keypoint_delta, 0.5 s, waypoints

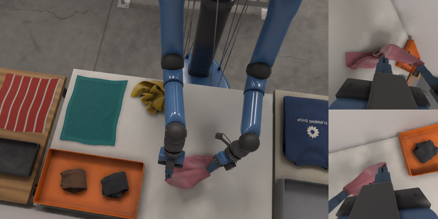R 5 1008 61, -11 81 -57, -98 0 19, 3. L 184 1065 85, -55 75 -37, -74 -64 -20, 3. Base. Camera 2039, -1 95 32, 100 1 0

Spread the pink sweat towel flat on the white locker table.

R535462509520496497529499492 L545437492516509494512500486 B500500500
